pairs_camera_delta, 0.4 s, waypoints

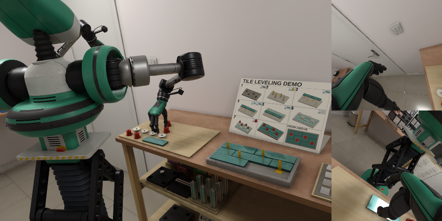R -23 88 1151, 13 94 31, -62 32 -72, 56, tips 15 11 124, 24 82 126, 7 83 126, -10 40 66, -21 39 59. L -361 -287 1323, 13 94 33, -18 35 -92, 96, tips 15 12 123, 21 -106 124, 4 -106 125, -13 -107 122, -28 -104 102. Base. Camera 1412, -13 -93 -33

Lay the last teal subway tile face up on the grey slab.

R: position x=-33 y=+21 z=+42 rotation rx=+0.2 ry=-0.3 rz=+0.9 grip=+1 thumb thumb_x=+0 thumb_y=+0 thumb_z=+0 index index_x=+0 index_y=-1 index_z=+0 middle middle_x=+0 middle_y=+0 middle_z=+0 ring ring_x=+0 ring_y=+0 ring_z=+0 little little_x=+1 little_y=+0 little_z=-1 | L: position x=+0 y=+0 z=-1 | base forward=+0 left=+0 turn_left=+0.1
